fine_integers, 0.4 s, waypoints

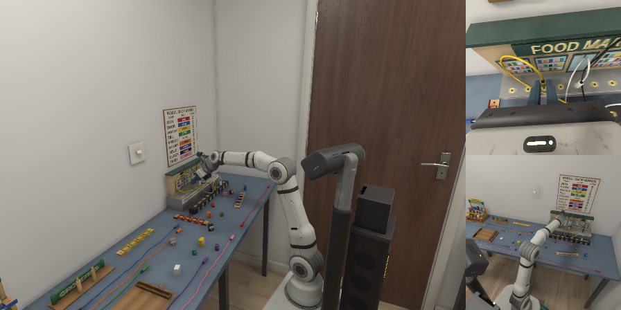R 723 7 126, 70 19 -69, 26 -97 -1, 10. Base. Camera -205 836 622, 59 -76 -27, -79 -61 -1
72260,705,12569,-27704,-3614,-11808,1042,0,0,0

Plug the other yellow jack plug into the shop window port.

72268,747,11847,-27716,-3642,-11801,30,16,0,0
